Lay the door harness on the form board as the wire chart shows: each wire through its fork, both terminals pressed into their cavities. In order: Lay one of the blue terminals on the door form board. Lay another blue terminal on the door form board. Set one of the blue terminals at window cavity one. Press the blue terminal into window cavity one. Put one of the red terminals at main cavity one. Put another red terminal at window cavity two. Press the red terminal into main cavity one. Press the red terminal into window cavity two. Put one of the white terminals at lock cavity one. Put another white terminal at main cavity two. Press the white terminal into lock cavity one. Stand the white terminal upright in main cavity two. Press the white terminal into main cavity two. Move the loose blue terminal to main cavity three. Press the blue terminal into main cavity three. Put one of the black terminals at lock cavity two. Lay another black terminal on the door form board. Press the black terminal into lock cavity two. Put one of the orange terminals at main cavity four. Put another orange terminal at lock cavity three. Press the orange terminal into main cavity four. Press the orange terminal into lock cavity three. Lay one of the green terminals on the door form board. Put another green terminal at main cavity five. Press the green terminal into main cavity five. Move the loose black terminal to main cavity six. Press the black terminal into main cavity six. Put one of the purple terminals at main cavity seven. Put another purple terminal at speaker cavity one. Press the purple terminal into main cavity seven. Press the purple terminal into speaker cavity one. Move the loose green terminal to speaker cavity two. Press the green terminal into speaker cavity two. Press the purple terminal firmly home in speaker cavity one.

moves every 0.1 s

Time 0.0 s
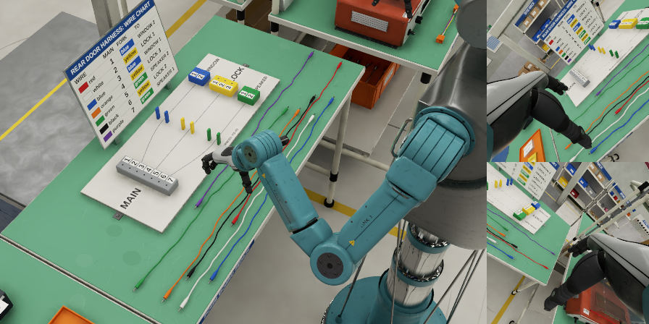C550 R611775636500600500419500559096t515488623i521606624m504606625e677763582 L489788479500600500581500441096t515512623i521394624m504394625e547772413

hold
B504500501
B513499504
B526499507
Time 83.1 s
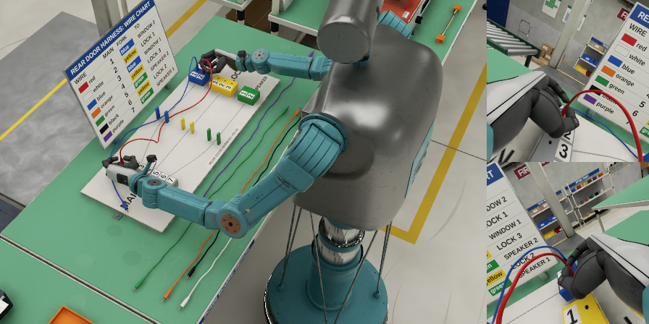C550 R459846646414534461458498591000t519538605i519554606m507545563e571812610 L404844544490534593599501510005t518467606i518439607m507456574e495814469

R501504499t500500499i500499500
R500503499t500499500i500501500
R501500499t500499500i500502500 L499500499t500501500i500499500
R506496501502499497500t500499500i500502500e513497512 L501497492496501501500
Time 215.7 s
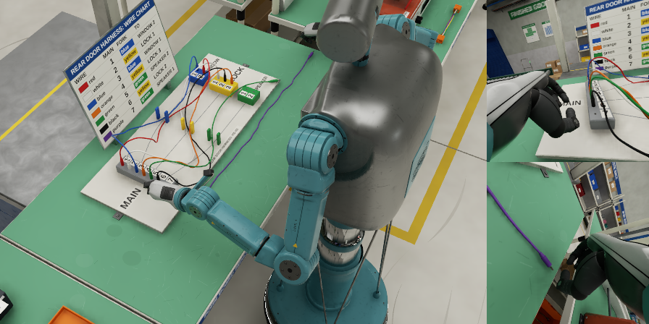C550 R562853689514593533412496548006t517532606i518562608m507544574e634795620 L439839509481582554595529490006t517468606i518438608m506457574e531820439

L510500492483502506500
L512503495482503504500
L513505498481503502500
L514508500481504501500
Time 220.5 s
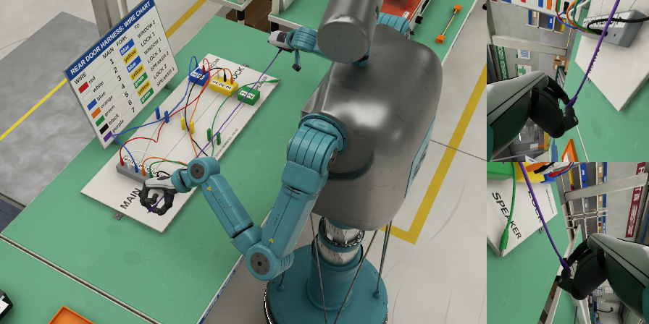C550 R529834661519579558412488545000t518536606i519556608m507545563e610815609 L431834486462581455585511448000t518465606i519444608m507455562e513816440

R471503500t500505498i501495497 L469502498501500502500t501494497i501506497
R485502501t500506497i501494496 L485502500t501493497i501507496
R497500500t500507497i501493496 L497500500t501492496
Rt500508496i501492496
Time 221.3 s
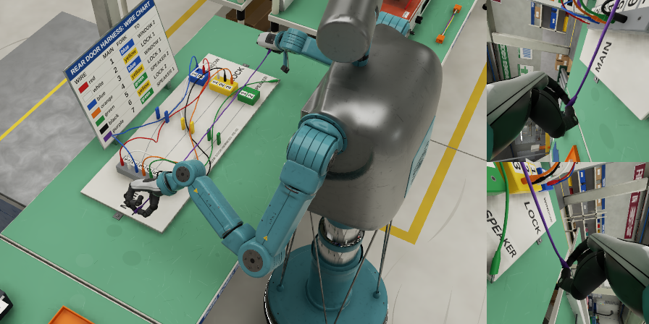C550 R521834661518579558412487545000t518536606i519556608m507545563e603817609 L423834485460580456585513448000t518465606i519444607m507455562e509815441

hold
hold
hold
hold
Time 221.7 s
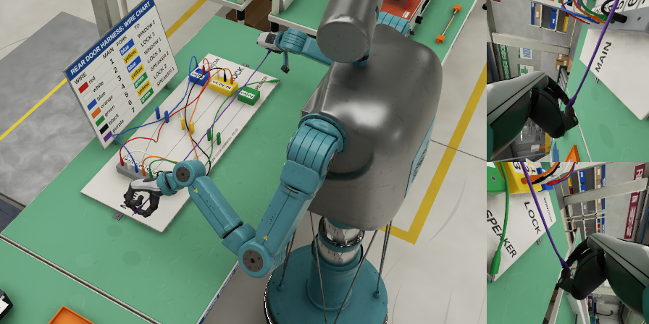C550 R521834661518579558412487545000t518536606i519556608m507545563e603817609 L423834485460580456584513448000t518465606i519444607m507455562e509815441

hold
hold
hold
hold
hold
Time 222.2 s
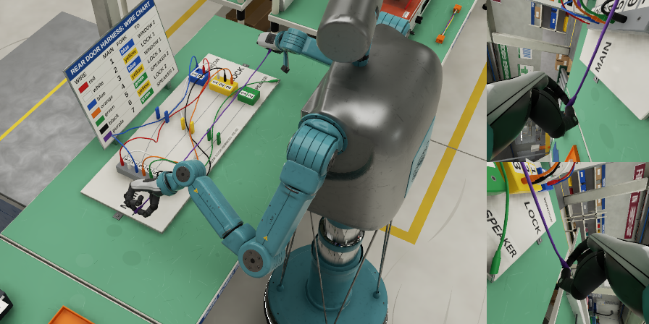C550 R521834661518579558412487545000t518536606i519556608m507545563e603817609 L423834485460580456585513448000t518465606i519444607m507455562e509815441

R500517502502501499500t500505498i501495497 L498518499501501499500t500495498
R499534503503501499500 L497534499503501498500i501505497
R497538503502501499500t500506497i501494496e501504492 L495538500504500498500t500493497i501507496
R495530503500501501500t500508496i501493495 L495531502504500498500t501491496i502508495
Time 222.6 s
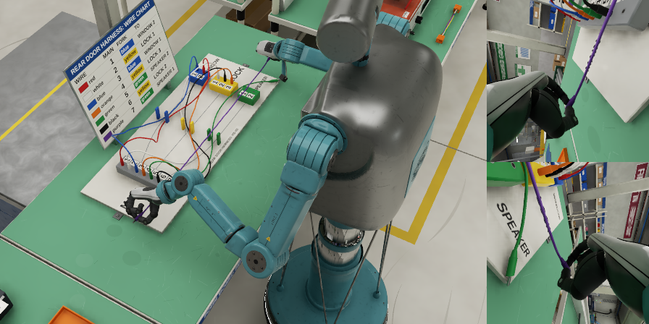C550 R521845661520578560412487546000t518535606i519556608m507545563e603818606 L422845485462583459584513448000t518465606i519444607m507455562e511817442

R495514498496500504500t500509496i501491495 L500516506507500496500t501490495i502509495
R495500490491500506500t501511494i502490494 L505500510510500495500t501489495i502511494
R494491486488500508500t501510495i502491495 L508491512513500494500i501510494
R493489486487500510500t501505498i501495497 L508490513515500494500t500495498i500506497
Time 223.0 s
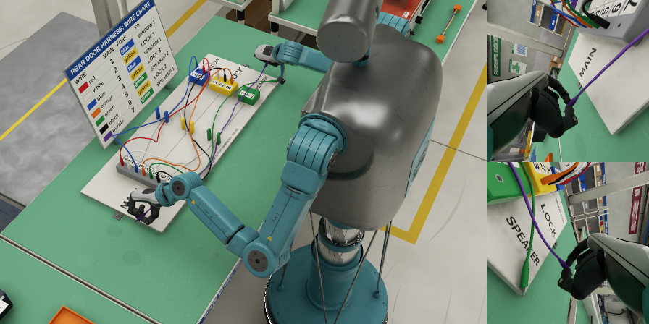C550 R518847658514585551413485548000t518536606i520556608m507545563e602819605 L423847489467590470585514450000t517464606i520444608m507455562e512817443

R492490487487500511500 L507491513517500495500
R493490488487500512500 L506491513518500495500
R494491489487501514500 L505491511518499496500
R494493491488501514500 L504493510518499496500
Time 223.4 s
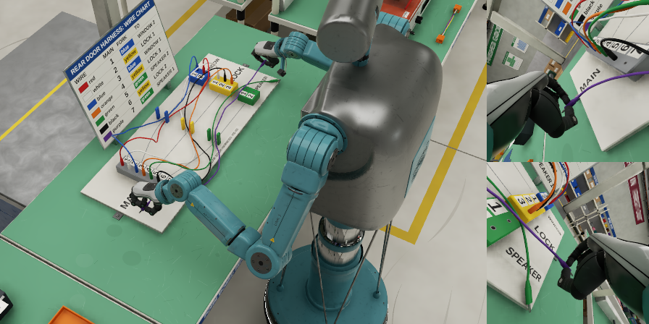C550 R515843652498594534417480552000t518536606i519556608m507545563e604819604 L426844495474596493587521455000t517464606i519444608m507455562e514817442

R494495491488502514500 L504494510518499497500
R494495492488502514500 L504495510518498497500
R495496491488502514500 L504497510519497497500
R495497491488503514500 L504497510519497497500
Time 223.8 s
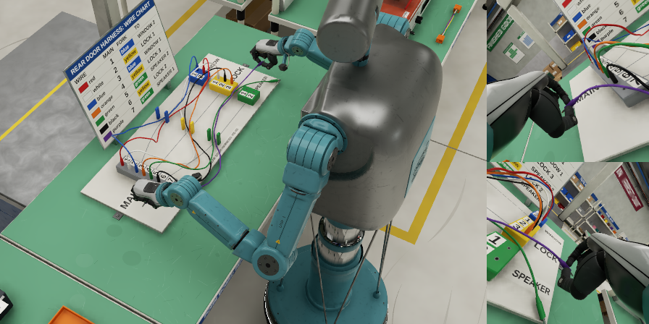C550 R511841648480596517423473558000t518536606i519556608m507545563e606820601 L428841501478596519589528464000t517464606i519444608m507455562e518819442

R494498490488504514500 L505499511518497497500
R493500489488504514500 L505500511517496496500
R492501489488504514500 L505501512518496496500
R492502488488504513500 L506502513518496496500
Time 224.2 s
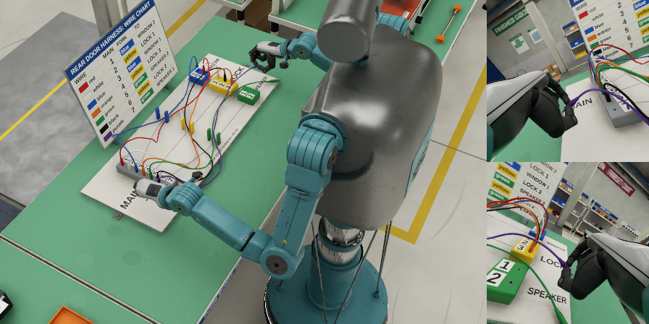C550 R508841643461592502432470567000t518536606i519556608m507545563e606822595 L430841507481589542592531477000t517464606i519444608m507455562e523821444

R493503487488504513500 L507504513517495496500
R493504487487505513500 L507504513517495496500
R493505487487505512500 L507504513517495495500
R493504487486504512500e502502490 L508504513517495494500
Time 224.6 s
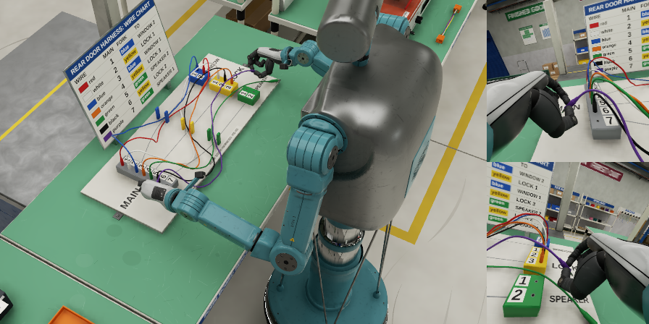C550 R504842637445582488443472577000t518536606i519556608m507545563e606824587 L433842513483577562595529491000t517464606i519444608m507455562e529823449

R493504488486504511500e506500497 L508505513517496494500
R493505489486504511500e505500497 L507505513517497493500
R493505489485503510500e502500495 L506505512517497492500
R493505489484502510500e501500496 L506505511516498492500
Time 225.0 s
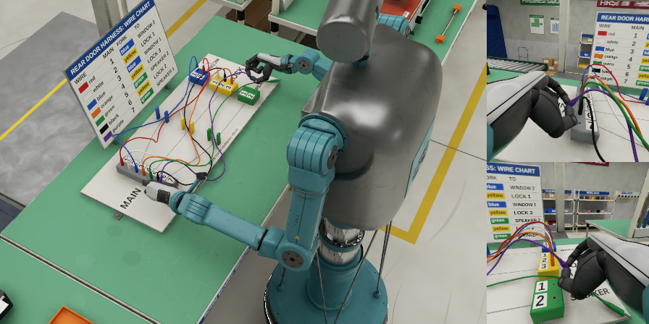C550 R501843631432569476451481585000t518536606i519556608m507545563e608824585 L436843519486561578598520502000t517464606i519444608m507455562e532824452

R494505490484501510500e502500499 L506506510516499492500
R495506491484500510500 L505505510516500491500
R494505491484500509500 L504505510516500491500
R495505492485500508500 L504504509515500492500
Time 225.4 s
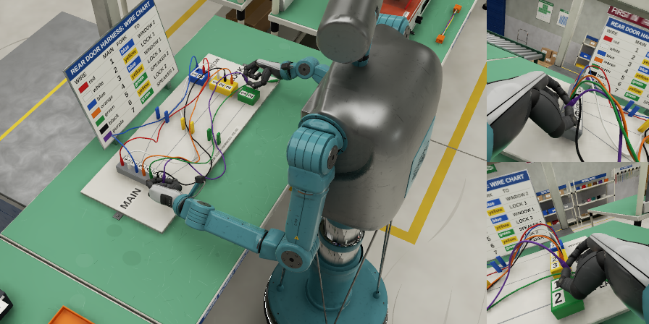C550 R498845627423551462453495588000t518536606i519556608m507545563e608824586 L438845524492542590600506506000t517464606i519444608m507455562e532824451

R497503495491500506500 L503503505510500494500
hold
R500500500 L500500500t502496499i501506496
hold
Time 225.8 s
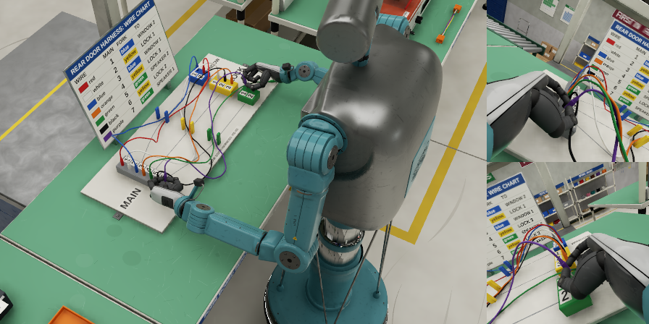C550 R497845625420544458453500589000t518536606i519556608m507545563e609823587 L439845525494534594600501506000t517464606i520444608m507455562e531824450

hold
hold
Lt500494498i500507496
hold
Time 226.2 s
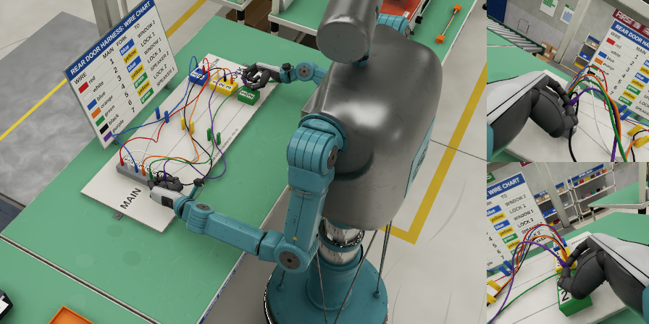C550 R497845625420544458453500588000t518536606i519556608m507545563e609823587 L439845525494534594600501506000t518464606i519445608m507455562e531824450

R499501500 L500502500
R498502500 L501503500
R498504500 L501504500
R499505499499500501500 L500505500501500500500
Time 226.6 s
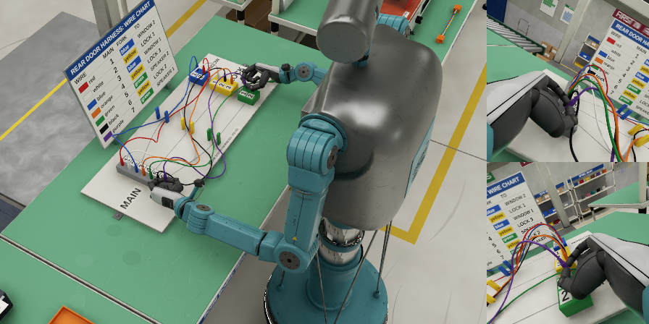C550 R496846625420544458453500589000t518536606i519556608m507545563e609824587 L439846525494534594600501506000t518464606i519445608m507455562e531824450

R501503499497499506500 L500504499504500501500
R502501500496499510500t500506498i501494497 L500502498507500501500
R503502502495500511500e512492521 L500502497509500501500t501493497i502508495
R503503502495500511500 L500502498509500501500t501491495i502510493
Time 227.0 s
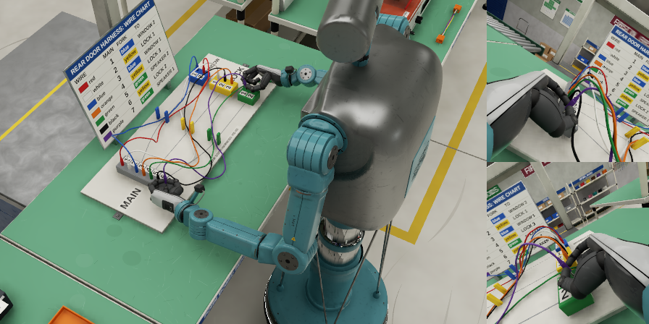C550 R497846625416532455453499588000t518536606i519556608m507545563e613821594 L439847525494526596600502506000t518464606i519445608m507455562e530823449

R502503502497501508500t500507497i501492496 L499502498506500501500t501489495i502511493
R501502501t500508496i502491495 L500502499t501488494i502512492
Rt500510495i502490494 L500502500t501486493i502513491
Rt500512493i502489492 Li500513491
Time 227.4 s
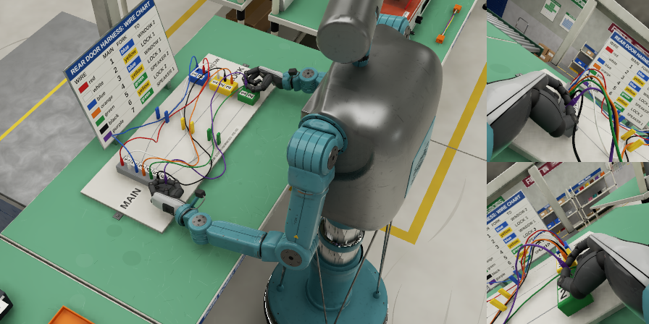C550 R497847625414525455454498589000t519536607i520555608m507545563e612822593 L439847524493521598600502506000t519464606i521445608m507455562e532824453

R500501500t500513493i501488492
Rt500514492i502487491
hold
hold
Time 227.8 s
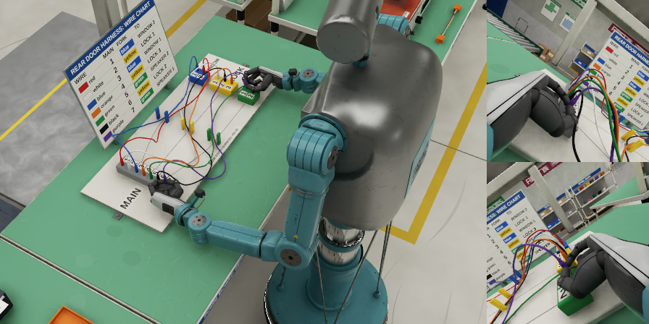C550 R497847625414525456454498589000t519536607i520555608m507545563e612822592 L439847525493521598600502506000t519463607i519445608m507455562e532824453

hold
R501503500t500516490i502485490 L500503498t501484491i503515489e499499497
R502505500t501519488i503483488 L501505498t502482488i504518486e499499496
R502506500t501519487i503482487 L501506498t502481488e499499496
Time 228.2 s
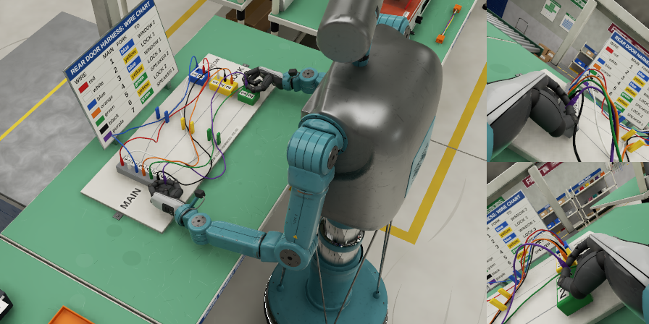C550 R498848626414525455454498589000t518536606i519555608m507545563e611822592 L439847524493520598600502506000t519463607i519445608m507455562e531824452

R501505500t502520487i504481487 L501506499e499499497
hold
hold
hold
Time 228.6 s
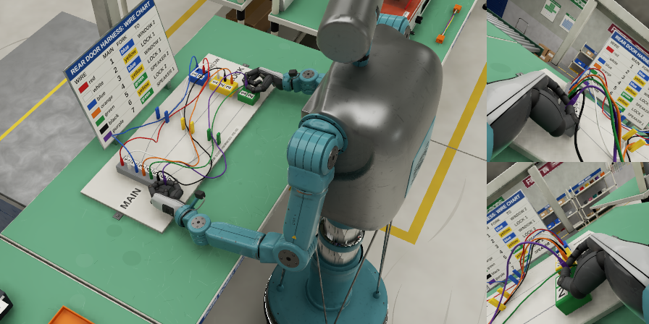C550 R497848626414524456454498589000t519537606i519555608m507545563e611822591 L439848524493520598600503506000t519463606i519445608m507455562e530824451

hold
hold
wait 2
L501503499t500487492i503514491
R500502499t501514491i503487491m500499503 L501501499t500496498i501504498
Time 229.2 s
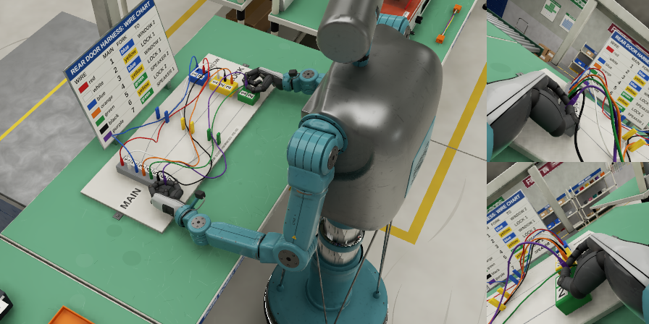C550 R497848626414524456454498589000t519537606i519555608m507545563e611822591 L439848524493520598600502506000t519463607i519445608m507455562e530824451

R500501499t499503498i500498497m500498507 L501500500t500501500i500499500
R500500499500499499500t498496500i499506499m499500508 L501499500499500500500t500501500
R500497500500499496500t498495501i499507500m499500508e510492520 L500495501496500499500t500502500i499498500
R499491499501500495500t498495501i499507501e514486531 L499491502492500498500t500503500i499498499e483488467
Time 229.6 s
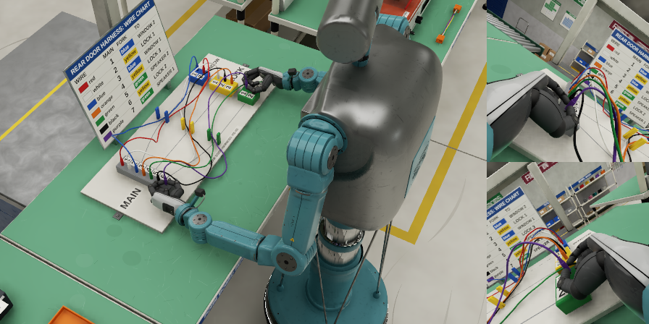C550 R498847626415528455453499588005t517533607i518561608m506544572e613821594 L439847524494525597600501506002t519465607i518443608m507455562e529823448

R498486497502499495500t500498500i500502500m500500503e511489522 L500487502491500499500t501505501i500496500e483487470
R499487498503500495500e504496506 L500488501492500499500e493494487
R500494501e501500500 L500493500495500499500t500501500i500497500m500501503e500499498
Lt499499499m500501506e501500500
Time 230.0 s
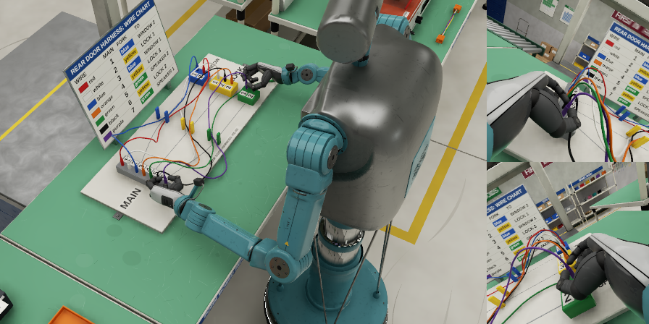C550 R497844625417534456453499588006t518532606i518562608m506544574e615818600 L439843525494534594600501506007t520469607i518439608m507456564e526820440

R500500501 Lt498498499
Lm500500506
Lm500500507
Rt500505500i500495500 Lt499495500i500505500
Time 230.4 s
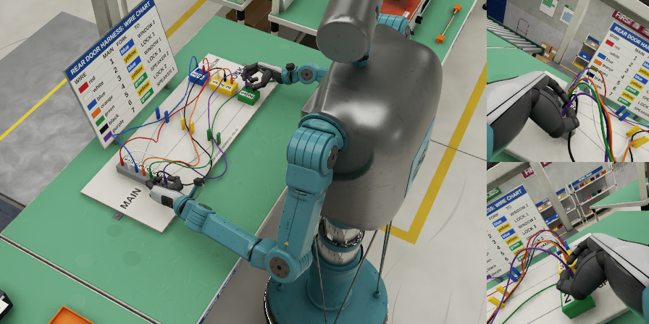C550 R497843625417534456453499588006t518532606i518562608m506544574e615818600 L439843525494534594600501506005t518467607i518439608m507456573e526820440

R501500502 L499500499
Ri500495500 Lt500496500i500505500
Rt500501500i501495500 Lt500503500i500505500
R500502500t500497500i501495500 L500501500i500501500
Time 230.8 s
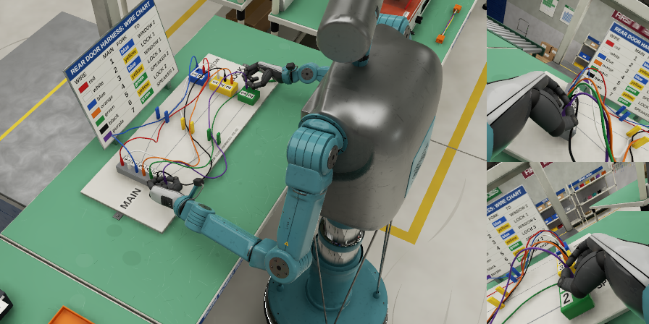C550 R498843626417534456453499588000t518536607i519556608m506544574e616818600 L439843524494534594600501506000t517466607i519444608m507456574e525820440

R499503499i500497500 L500503501t501495496i501506496m500500498
R499505498t501505496i501495496m500500499 L501505501t502487492i503511492m500500497
R500508497t501514493i502490493m500500497 L501508501t502483490i503515490m500500497
R500510498t502519489i503485489 L502510501t502482490i504516489m500500497
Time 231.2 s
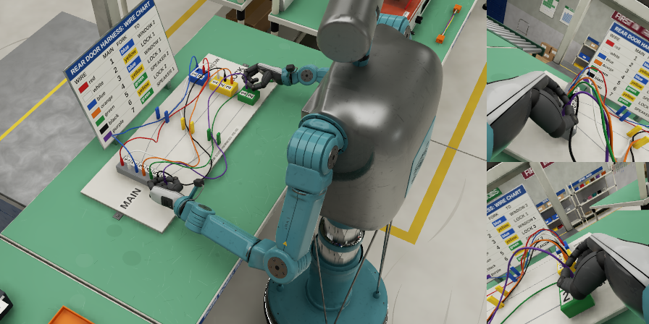C550 R497845625416533456453498588000t519535606i519555608m506544572e616818601 L439844525494534594600502506000t519463604i519446607m507456571e524819440

R500511498t501519489i503484488m500500497 L502512501t502484491m500500497
R500510499t501519489i504482487m500500497 L502512500499500499500t501483491i504517488m500500497
Rm500500497 Li504517489m500500497
Rm500500497 Lt501482490m500500497
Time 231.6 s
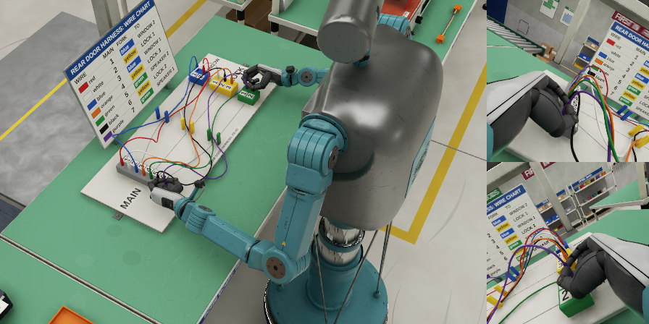C550 R497846625416533457453498588000t520537605i519555608m506544568e615817602 L439846525493534594600502507000t519463604i519446607m507456567e523819439

R501508498
Rm500500497 Li504517488m500500497
Rt500513493i503486491m500500498 Lt501487493i503513492m500500498
R501506499t500504498i501496498m500500501 L502505501t500496498i501504498m500500501
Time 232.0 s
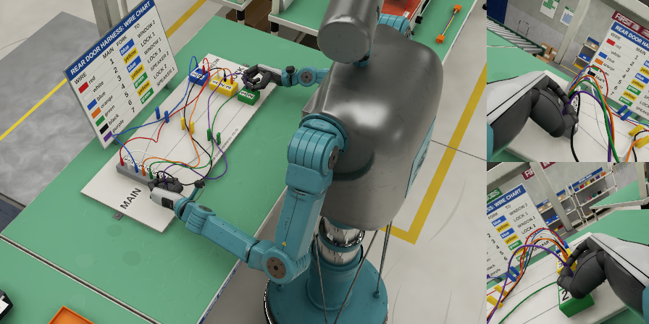C550 R497846625416533457453498588000t520537605i519555608m506544565e615817602 L439846525493534594600502507000t519463605i519446607m507456565e524819439

R500504499t500499500i500501500 L501504501t500501500i500499500
R500502499t500499500i500501500 L501502501t500501500i500499500
R500497501500500498500t499498501i499502500 L500499498t500502500i500499500
R507491505505499494500t500497502i500502500 L501494490499501501500t500502500i500499499
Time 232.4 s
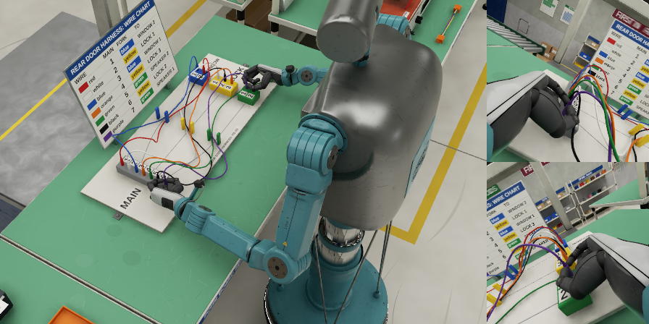C550 R498846626418536456453499588001t520534606i518558608m506544567e615818601 L439846524494535594600501506000t520465605i519443608m507456566e525819440

R514487508510498490500t500496501i500503499 L501490483497502502500t499504500i499497499
R517489509513498489500t500497500i500503500m500500501 L502490482496502502500i499495500m500500502
R514491508514500489500t498500499i499503500m500500504 L503493485497501501500t499501501m500500504
R510494507515501489500m500500505 L502496489497501501500t499500501m499500506
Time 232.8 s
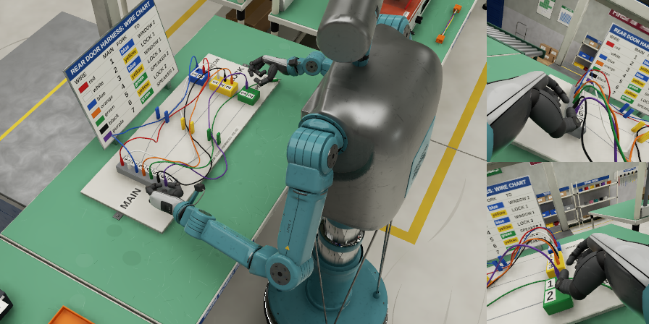C550 R504842629426556464451490586006t519532606i518561608m506544570e618819596 L440842517495539592600504504006t519468605i518439607m507456569e526816433

R508495506515502489500t498501500m500500505 L502497491497502501500
R507496505515502490500m500500502 L502498491
R507496505515502490500m500500502 L502499492498501501500m500500502
R507496505515502490500 L503499492497501501500
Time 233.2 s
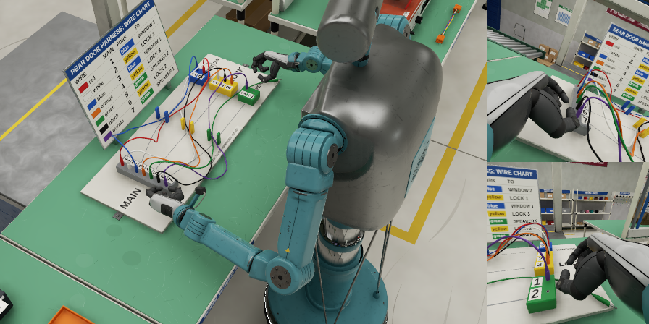C550 R508841632434573481451478584006t518532606i518562608m506543573e616821590 L441842513496542590600505502006t518468606i518438607m506457573e526814429

R506497505516503490500 L502498492497501501500
R506497504516503490500 L502498492498502501500t499500501
R506497504515502489500t500499500 L502499492498502501500
R506497504515502489500 L503499492497501501500
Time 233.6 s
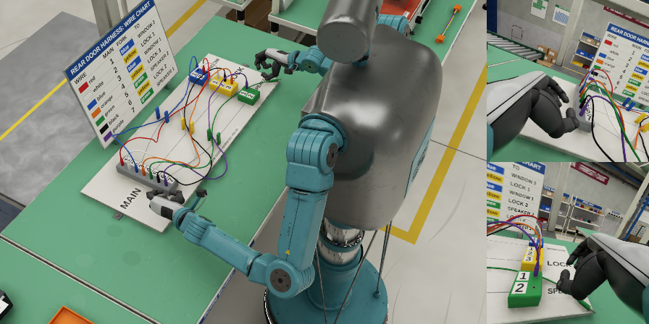C550 R511840635446584501450467580006t518532606i518562608m506543574e614822586 L442841510497546589600507499006t517468607i518438607m506457574e525811425

R506497505515502490500 L503498493497501501500
R507498505514502490500 L503498492498501501500
R507499505513501489500 L502498491497502502500t500503500i499496501
R507501506511500488500 L503498489497502502500t500509500i499491500
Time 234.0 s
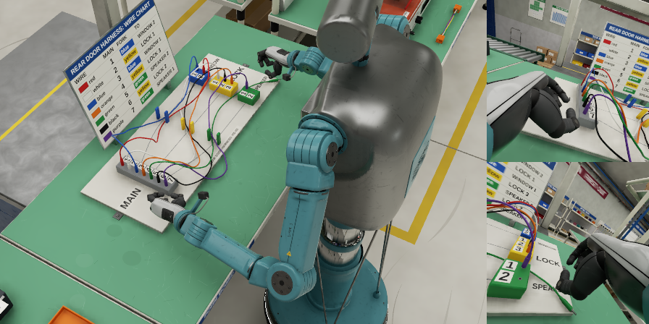C550 R514839638459589520445459573006t518532606i518562608m506543574e613823583 L443840506498549587600509497009t517470607i518436608m506456574e526809422

R508503508509498487500e502498514 L504498487496502502500t499513500i498486500
R510506510505496486500 L505497484495502502500t498515504i498484505
R510508511502495485500 L505496483494503502500t497514509i499486509
R510510511500494484500 L505496481494503502500i499492507
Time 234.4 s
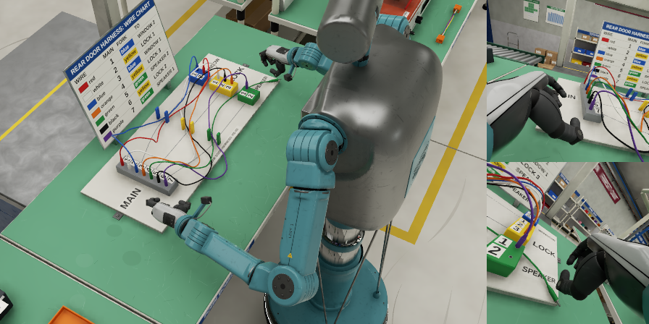C550 R519842643477594524434467567006t518532606i518562608m506543574e614822591 L446839499500556583599511493036t515487613i515417615m506456574e526803415

R511511511499493483500 L505496480494503503500t498505504
R512511512498493483500 L507496480494503503500t499502501
R512512513498493483500 L507496480493503503500t500501500
R511512512498493483500 L506496480493503502500t501500500
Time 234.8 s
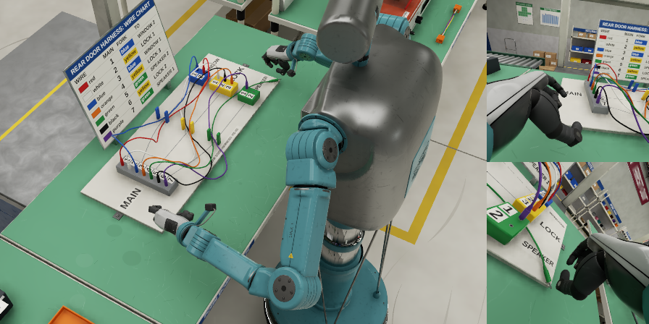C550 R525847648499598521421486560006t518532606i518562608m506543574e614818603 L449838490500564577598514488040t514491615i515416616m506456574e526793407

R510510511498493485500 L505496482494503502500
R506506507498496491500 L503498489e499486492
Le500496498
hold
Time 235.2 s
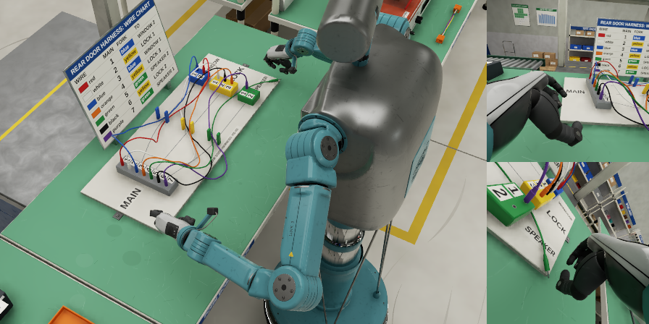C550 R527849650509598519417496556006t518532606i518562608m506543574e612815609 L450837486501567575598515485039t515490615i515416616m506456574e526787403

L500500500
hold
R500501499501505499500
R499504497501512499500
R497506495502516498500
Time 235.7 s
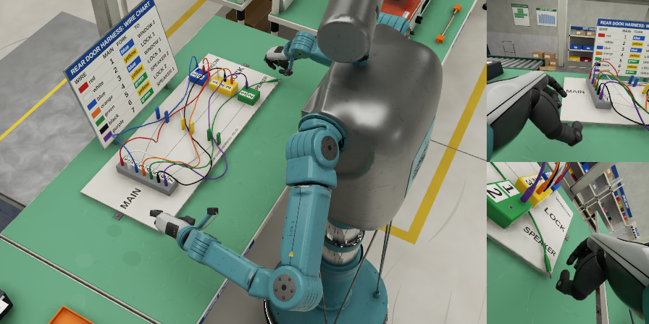C550 R527850649512597519424497565006t518532606i518562608m506543574e610817607 L450837486501567575598515485039t515490615i515416616m506456574e526787403

R497506495502518498500
R498507495502519498500
R498507495502519498500
R497506495502518497500
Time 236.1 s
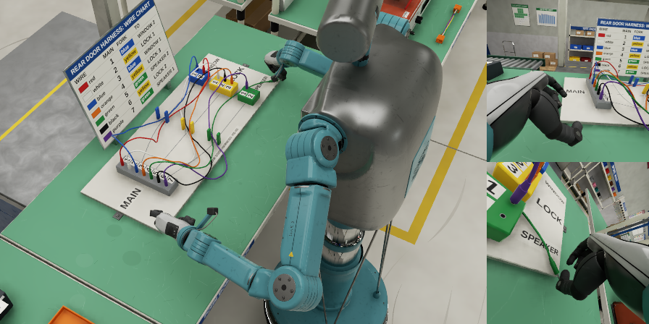C550 R526853647520596517444497583006t518532606i518562608m506543574e601821600 L450837486501567575598515485039t515490615i515416616m506456574e526787403

R497506495502517497500
R498506495501516498500
R499507496501515498500
R499507497501511499500
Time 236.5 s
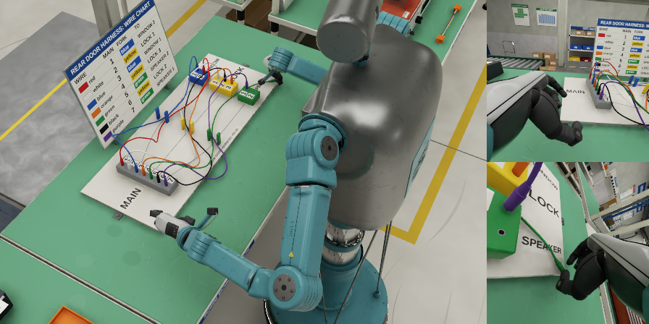C550 R526856645526595514464496593006t518532606i518562608m506543574e592823595 L450837486501567575598515485039t515490615i515416616m506456574e526787403

R499508498501507499500
R499507499501504499500t500505500i501495500
R499505500
R500502500i501495500
